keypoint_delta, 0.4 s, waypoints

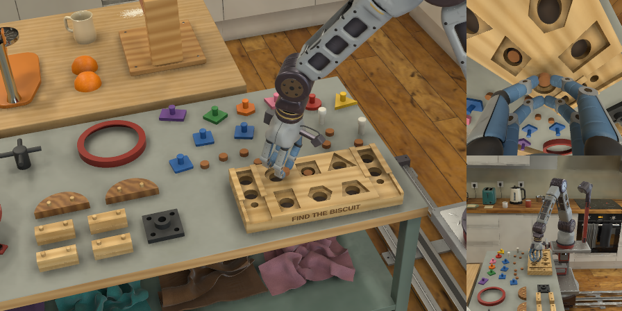R 53 1057 1287, -15 98 10, -54 0 -84, 16, tips 18 -15 147, 18 17 147, -18 6 143, -18 -7 143. Base. Camera 1126, -3 62 78, 100 5 0

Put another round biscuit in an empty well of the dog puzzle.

R500503431490500485508500508t500510496i500485495m500496498r500503498
